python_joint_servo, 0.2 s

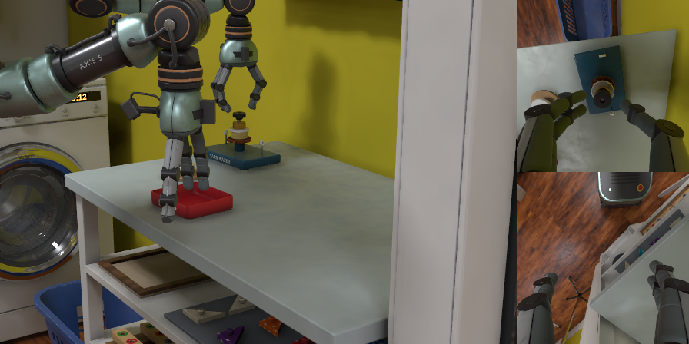R joints 22 -7 93 -7 -114 -90, 518 -194 159, 0 0 -100, 0 100 0, 126, tips 0 -75 146, 12 74 147, -12 74 147. L joints 11 53 70 52 -89 -161, 436 603 131, 0 -1 -100, 82 57 0, 47, tips 0 33 145, 12 -31 147, -12 -31 147. Torso joints 826. Base. Camera 816 -1285 503, -17 95 -27, 98 17 0
right.servo_j([0.381, -0.125, 1.617, -0.128, -1.997, -1.577])
right.gripper.move(0.126)
right.move_thumb(0.000, -0.075, 0.146)
right.move_index(0.012, 0.074, 0.147)
right.move_middle(-0.012, 0.074, 0.147)
left.servo_j([0.198, 0.926, 1.218, 0.906, -1.551, -2.817])
left.gripper.move(0.047)
left.move_thumb(0.000, 0.033, 0.145)
left.move_index(0.012, -0.031, 0.147)
left.move_middle(-0.012, -0.031, 0.147)
torso.move(0.826)
base.move(0.000, 0.000, 0.000)

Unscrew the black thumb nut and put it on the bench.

left.servo_j([0.198, 0.902, 1.201, 0.885, -1.535, -2.825])
left.move_thumb(0.000, 0.033, 0.146)
left.move_index(0.012, -0.032, 0.147)
left.move_middle(-0.012, -0.032, 0.147)
